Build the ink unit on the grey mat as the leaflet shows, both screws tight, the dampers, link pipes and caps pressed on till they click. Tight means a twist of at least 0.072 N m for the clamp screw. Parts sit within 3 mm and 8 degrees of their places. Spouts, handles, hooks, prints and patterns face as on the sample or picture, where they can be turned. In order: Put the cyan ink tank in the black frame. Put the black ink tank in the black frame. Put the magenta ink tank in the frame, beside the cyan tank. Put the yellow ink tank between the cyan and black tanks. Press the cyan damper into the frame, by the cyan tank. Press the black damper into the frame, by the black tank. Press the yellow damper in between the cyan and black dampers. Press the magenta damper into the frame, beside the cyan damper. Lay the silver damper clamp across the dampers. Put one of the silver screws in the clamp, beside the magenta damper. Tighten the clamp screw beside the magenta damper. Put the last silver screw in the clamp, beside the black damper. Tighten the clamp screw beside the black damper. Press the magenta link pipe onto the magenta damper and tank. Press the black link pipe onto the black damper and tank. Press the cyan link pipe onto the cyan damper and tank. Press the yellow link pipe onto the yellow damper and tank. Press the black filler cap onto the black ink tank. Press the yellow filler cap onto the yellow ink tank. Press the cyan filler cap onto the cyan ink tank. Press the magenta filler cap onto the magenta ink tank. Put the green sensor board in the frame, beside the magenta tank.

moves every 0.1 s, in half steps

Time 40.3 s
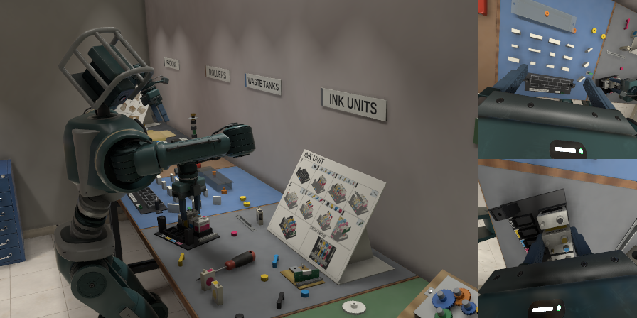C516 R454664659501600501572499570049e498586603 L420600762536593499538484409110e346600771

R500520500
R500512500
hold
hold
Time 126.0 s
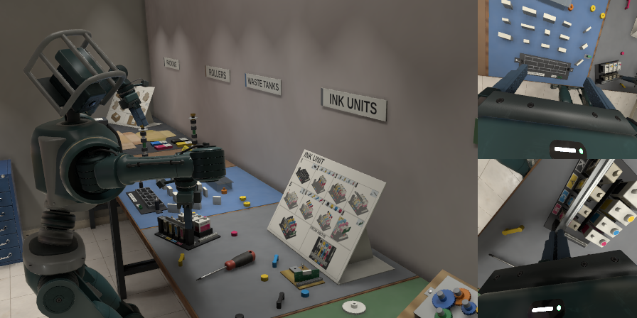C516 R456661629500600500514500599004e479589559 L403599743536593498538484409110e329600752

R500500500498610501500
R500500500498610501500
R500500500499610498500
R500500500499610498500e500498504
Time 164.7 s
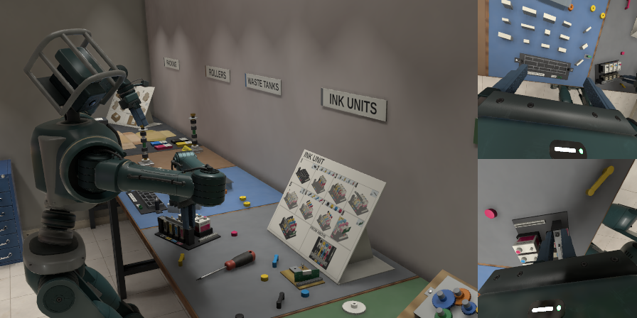C516 R456660629500600500434500425015e478604557 L403600743536593498538484409110e329600752

R500500500500456500500
R500500500500414500500
R500500500500394500500e502490504
R500500500503392501500
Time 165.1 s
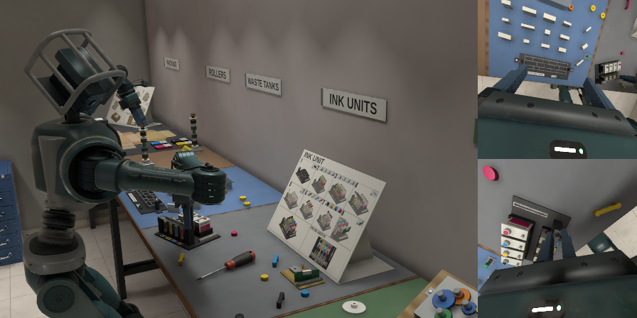C516 R456660629500600500489500401015e478603557 L403600743536593498538484409110e329600752

R500500500503392501500
R500500500500390500500
R500500500500390500500e503490501
R500500500502390499500
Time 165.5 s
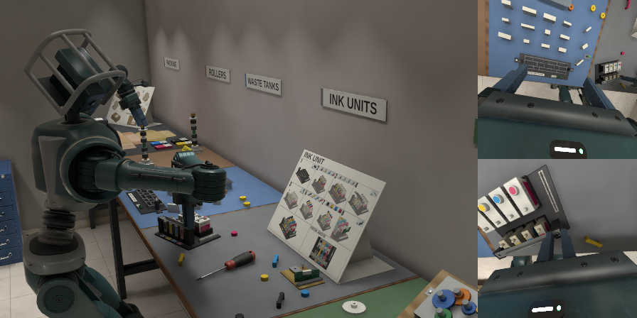C516 R456661629500600499564500423015e478602557 L403600743536593498538484409110e329600752

R500500500503390501500
R500500500500390500500
R500500500500392500500e502488504
R500500500503390501500
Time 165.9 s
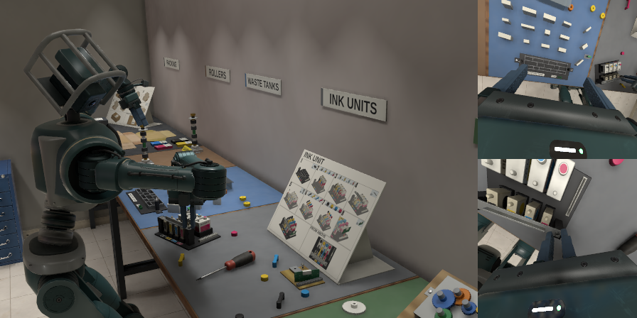C516 R456660629500600499600500492015e479600558 L403599743536593498538484409110e329600752

R500500500503390501500
R500502500500390500500
R500500500500390500500
R500500500503390501500e499490503
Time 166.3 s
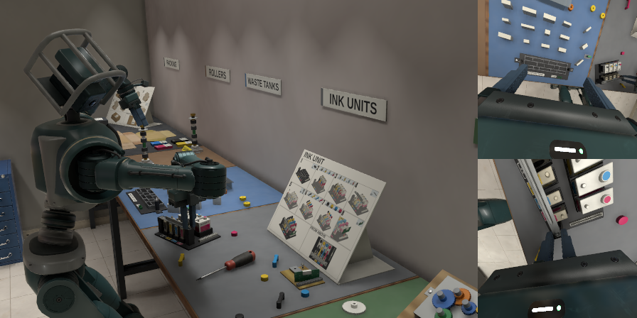C516 R456661629500600499575501566015e479599558 L403600743536593498538484409110e329600752

R500500500503390501500
R500500500502390499500
R500500500500392500500
R500500500500392500500
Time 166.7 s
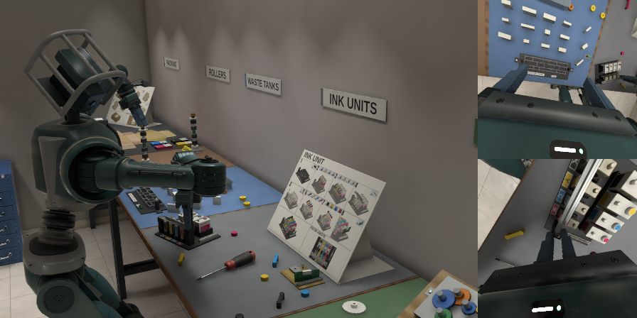C516 R456661629500600499505501600015e479598558 L403600743536593498538484409110e329600752

R500500500500392500500e502490499
R500500500503390501500
R500500500501390502500
R500500500500390500500
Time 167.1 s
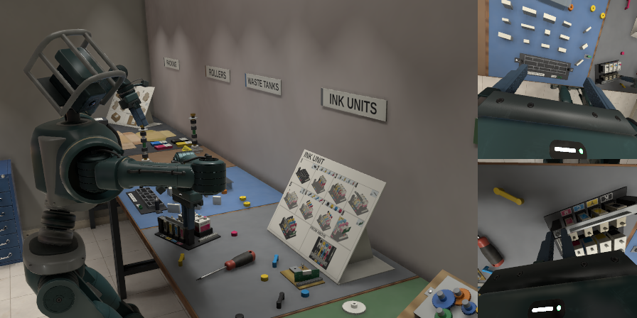C516 R456661629500600499432500573015e479597558 L403600743536593498538484409110e329600752

R500500500502390499500
R500500500502398499500e499490503
R500500500500434500500
hold
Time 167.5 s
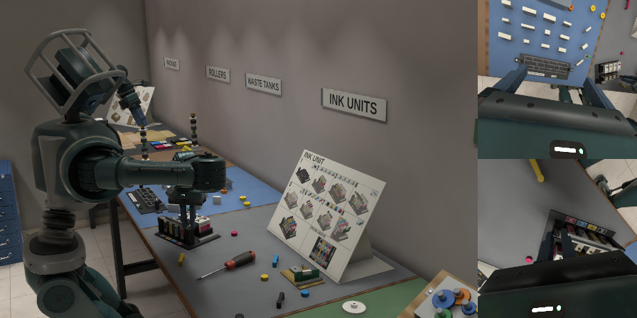C516 R456661629500600500403500522015e479595558 L403600743536593498538484409110e329600752

hold
hold
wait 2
R500500500500500500492
hold
